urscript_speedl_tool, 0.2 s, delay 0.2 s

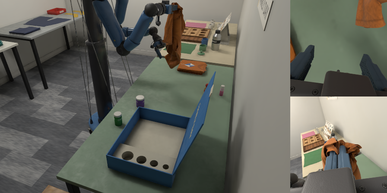R 183 292 1460, 68 9 73, 73 0 -68, 6. L 159 692 1651, 44 70 -57, -80 1 -60, 94. Base. Camera 881, 0 55 83, 100 1 0

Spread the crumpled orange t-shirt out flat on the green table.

speedl(in_tool([0.003, 0.037, 0.017, 0.00, 0.00, 0.00]), a=5) # right
rq_move(255) # right
speedl(in_tool([0.032, 0.024, 0.053, 0.36, -0.03, -0.40]), a=5) # left
rq_move(0) # left
set_base([0.000, 0.000, 0.00])
